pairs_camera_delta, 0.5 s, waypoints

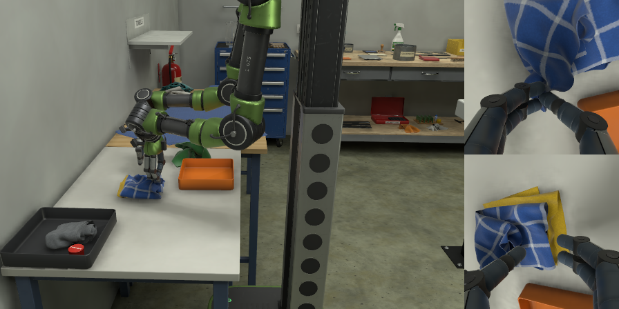R -334 21 1580, -1 100 5, 0 -5 100, 38, tips 0 -28 145, 12 27 147, -12 27 147. L -257 75 1449, -1 93 36, 35 -34 87, 0, tips 0 6 144, 12 -5 146, -12 -6 146. Base. Camera 686, 1 -93 -37

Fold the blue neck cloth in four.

R: position x=+17 y=+37 z=-29 rotation rx=-12.1 ry=-0.1 rz=-0.1 grip=+1 thumb thumb_x=+0 thumb_y=+0 thumb_z=+0 index index_x=+0 index_y=+0 index_z=+0 middle middle_x=+0 middle_y=+0 middle_z=+0 | L: thumb thumb_x=+0 thumb_y=-19 thumb_z=-11 index index_x=+0 index_y=+15 index_z=-7 middle middle_x=+0 middle_y=+14 middle_z=-7 | base forward=+0 left=+0 turn_left=+0.0
